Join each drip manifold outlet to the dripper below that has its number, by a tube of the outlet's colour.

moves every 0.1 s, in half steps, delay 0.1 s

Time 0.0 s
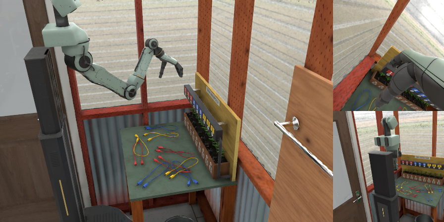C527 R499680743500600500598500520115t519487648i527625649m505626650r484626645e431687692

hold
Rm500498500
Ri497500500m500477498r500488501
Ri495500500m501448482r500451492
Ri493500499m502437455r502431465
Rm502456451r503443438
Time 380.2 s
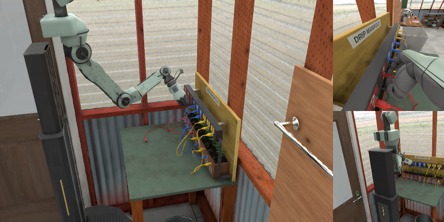C527 R529715700554583516515510402000t519542628i525566631m508554576r486552567e424691671

R498502498
hold
Rt505521489i505479486
Rt505523487i505477484
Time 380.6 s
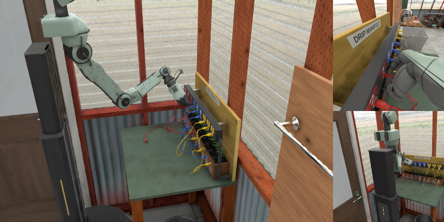C527 R529715700553583517515510402000t520541628i525566631m508554576r486552567e424692671

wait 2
R500500500t502512494i502488493
R502500500t499500500i500499500
Rt500499500i500501500
hold
Rt501500500
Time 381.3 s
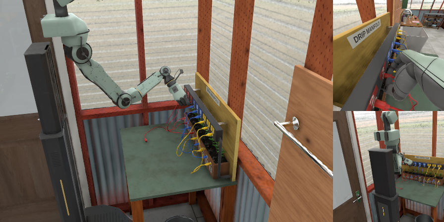C527 R529715700553583517515510402003t519539628i524568632m508554576r486552567e424691671

Rt501499500i500501500
R498498500t501495501i500505500m500500501r500500501
R492494498t502491502i499512499m500499506r500498506
R484486497498500502500t502493501i499509499m500498509
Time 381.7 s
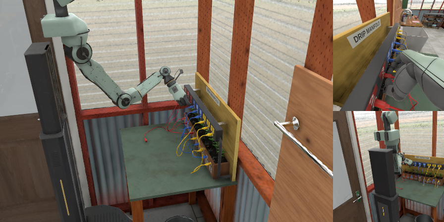C527 R529715700553583517515510402011t520534629i524574631m508553578r486551569e424692671

R474480495496496504500t502499499i499504499m500498509r500499506
R454480492488490509500t501503499m500500507r500499506
R435488487481486517500r500499506
R417506484479478525500t500503500m500501502
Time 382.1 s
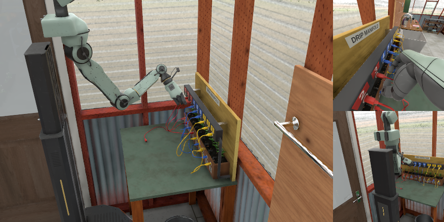C527 R521711698548587514520504402013t522533629i523578630m508552588r486549577e421693670

R407530484477472531500m500500501
R410546488478466533500t500501500r500500501
R418554496480460537500
R432556501480458539500m500500501
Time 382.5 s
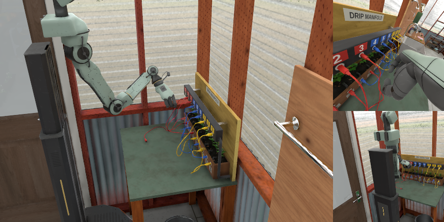C527 R498720695520598506546496411011t522535629i523578630m508552589r486549580e409700664

R448554504482456539500
R462552506486456539500
R470550509488456539500
R478546507492460536500
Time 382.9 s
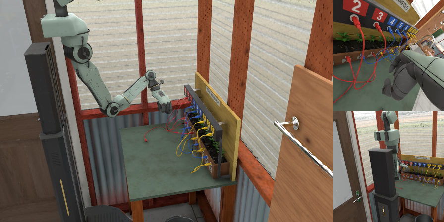C527 R487732696490599496573505432011t522535629i523578630m508552590r486549580e406701662

R484540505495466530500
R490532504499476524500
R494524504501484518500
R498514502502490510500
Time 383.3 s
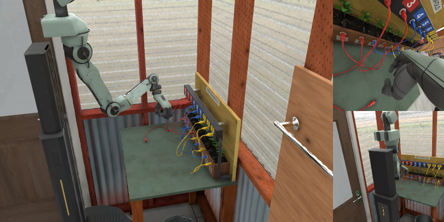C527 R483739697474596490583517447011t522535629i523578630m508552590r486549580e407701662

R498506500500494504500
R498502500
hold
hold
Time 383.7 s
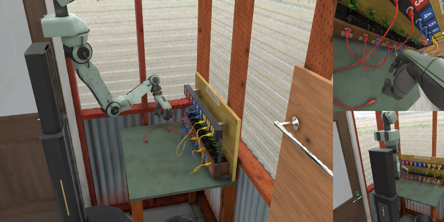C527 R483741697471595489584520450011t522535629i523578630m508552590r486549580e408701662

hold
B496500500
B485500500
B472500500
R492496498 B465500500
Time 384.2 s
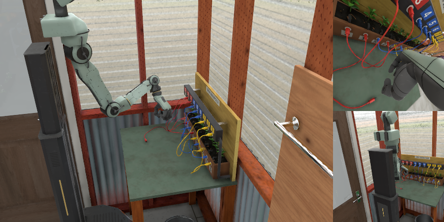C527 R481741696471595489584520450011t522535629i523578630m508552590r486549580e405701661

B468500500
B480500500
hold
hold
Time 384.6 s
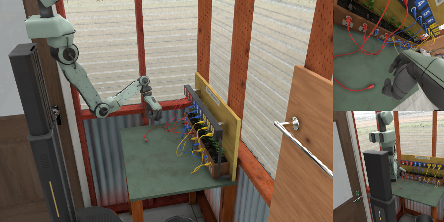C527 R466740693472595489585519450011t522535629i523578630m508552590r486549580e392701658

hold
hold
hold
hold
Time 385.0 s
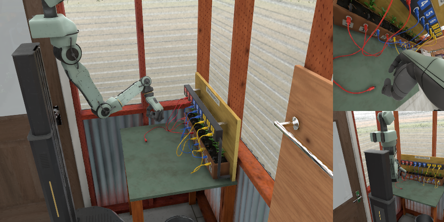C527 R468741694471595489584520450011t522535629i523578630m508552590r486549580e393701658

hold
hold
hold
hold
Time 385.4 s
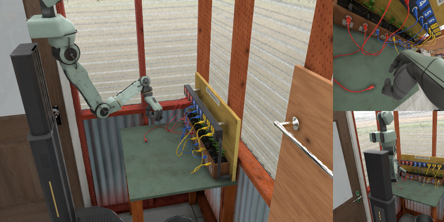C527 R468741694471595489584520450011t522535629i523578630m508552590r486549580e393701658

R496500500498492504500t500498500i500501500
R496504502498482508500
R498508506495472514500t500499500
R498510506493462520500
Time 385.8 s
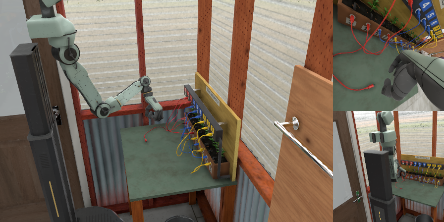C527 R467741694468594485588523458013t522534629i523579630m508552590r486549580e393701659

R496510506493452524500
R492510506493448528500
R490510504493446530500
R490510502495444528500
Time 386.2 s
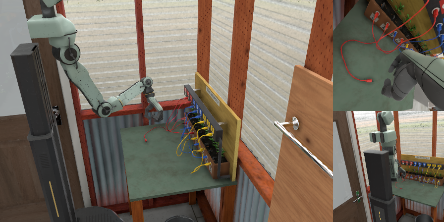C527 R466743694460586468592537485013t522534629i523579630m508552590r486549580e395700660

R490512502495444528500
R492510502495446530500
R492508502497446530500
R490510502499446530500
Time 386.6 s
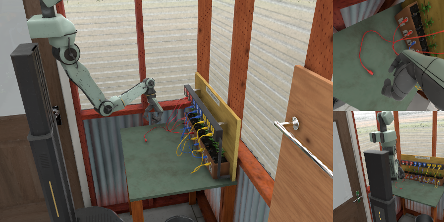C527 R464745694461574445577559525013t522534629i523579630m508552590r486549580e399698662

R490512502500446532500
R492510500502446532500
R492512500504446532500
R492514502504446532500
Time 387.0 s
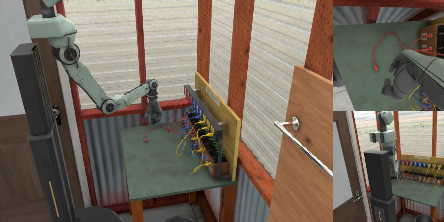C527 R462747693469566431549573548013t522534629i523579630m508552590r486549580e401697663

R492514502506448532500
R490516502508448532500
R490518502510448533500
R492518502512448535500
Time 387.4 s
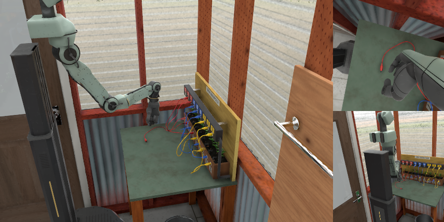C527 R461750693483563424506577563013t522534629i523579630m508552590r486549580e405695665

R494520500516450535500
R494524498518450533500
R496524498521450531500
R498524498523450529500
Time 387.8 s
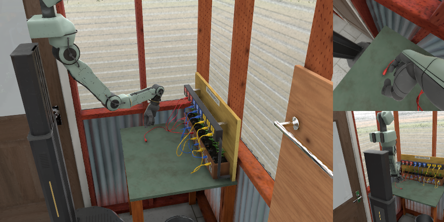C527 R460756694498570429455563564013t522534629i523579630m508552590r486549580e410692667

R500524496525452527500
R500524496529452527500
R500524494531450525500
R502524494531450523500
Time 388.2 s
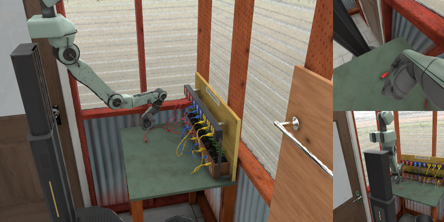C527 R460761694505582443426541553013t522534629i523579630m508552590r486549580e413690667

R502522496533452524500
R500520496535454524500
R498518494531460519500
R498516494527466515500
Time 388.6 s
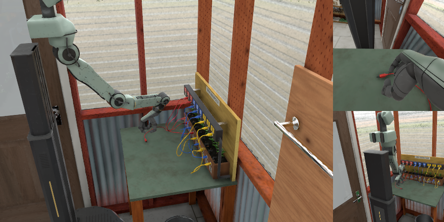C527 R460768694505596471404512524013t522534629i523579630m508552590r486549580e417688665

R496514496521474513500
R496512498516482509500
R496510498508490506500
R496508498502496504500
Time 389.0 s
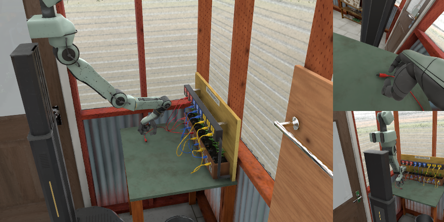C527 R459770693501599485400502509013t522534629i523579630m508552590r486549580e419687665

hold
hold
R500500498
hold
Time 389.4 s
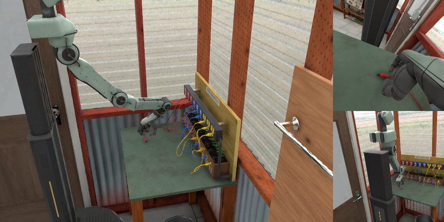C527 R459772693499599486400500507013t522534629i523579630m508552590r486549580e420686665

R500500500
hold
R498500500
R492506498
R484516495
R482524495500498500500
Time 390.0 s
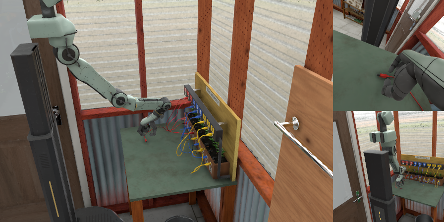C527 R458772693499599486400500507013t522534629i523579630m508552590r486549580e419687665

R484526495
R492526498
R496526500
R500518500
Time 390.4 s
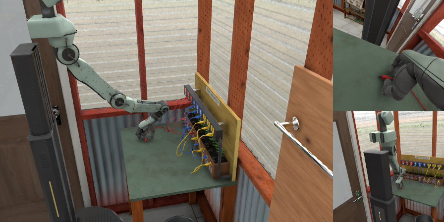C527 R455778692499599486400500506013t522534629i523579630m508552590r486549580e418688665

R500512500
hold
R498502500
R500502500
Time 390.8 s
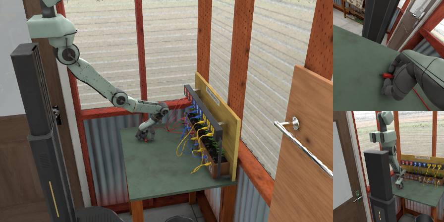C527 R455781692499599486400500506013t522534629i523579630m508552590r486549580e419686666

R500502500
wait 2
R500498498t500503500i500497500
R500496498t500505500i500495500
R500496498
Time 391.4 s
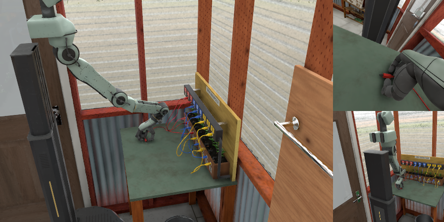C527 R455781692499599486400500506010t522535629i523577630m508552590r486549580e419687665

R500496500i501495500
Ri501495500
R500498500t500501500i501495500
Rt500502500i500495500
